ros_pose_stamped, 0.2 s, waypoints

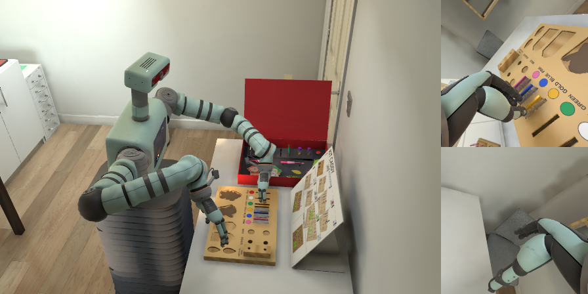R 400 -473 349, 0 0 -100, 64 -77 0, 81, tips 13 -10 103, 18 89 104, 3 90 105. L 517 -40 84, 2 -5 -100, -5 100 -5, 10, tips 12 -29 105, 18 -51 105, 3 -51 106. Base. Camera 562 -1288 1266, -13 80 -59, 99 14 -4
right_pose: {position: {x: 0.4000, y: -0.4735, z: 0.3489}, orientation: {x: -0.941, y: -0.340, z: 0.000, w: 0.002}}
right_gripper: {position: 0.0806}
right_thumb: {thumb_x: 0.0126, thumb_y: -0.0103, thumb_z: 0.1033}
right_index: {index_x: 0.0178, index_y: 0.0890, index_z: 0.1043}
right_middle: {middle_x: 0.0034, middle_y: 0.0896, middle_z: 0.1053}
left_pose: {position: {x: 0.5172, y: -0.0399, z: 0.0840}, orientation: {x: -0.023, y: 0.999, z: -0.026, w: 0.010}}
left_gripper: {position: 0.0096}
left_thumb: {thumb_x: 0.0123, thumb_y: -0.0286, thumb_z: 0.1048}
left_index: {index_x: 0.0177, index_y: -0.0507, index_z: 0.1053}
left_middle: {middle_x: 0.0029, middle_y: -0.0510, middle_z: 0.1055}
base: {forward: 0.0000, left: 0.0000, turn_left: 0.000}

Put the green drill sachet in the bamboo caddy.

right_pose: {position: {x: 0.4000, y: -0.4734, z: 0.3490}, orientation: {x: -0.941, y: -0.339, z: 0.000, w: 0.002}}
left_pose: {position: {x: 0.5269, y: -0.0038, z: 0.1006}, orientation: {x: -0.089, y: 0.996, z: -0.024, w: 0.011}}
left_gripper: {position: 0.0128}
left_thumb: {thumb_x: 0.0124, thumb_y: -0.0267, thumb_z: 0.1048}
left_index: {index_x: 0.0177, index_y: -0.0527, index_z: 0.1054}
left_middle: {middle_x: 0.0030, middle_y: -0.0521, middle_z: 0.1055}
base: {forward: 0.0000, left: 0.0001, turn_left: 0.000}
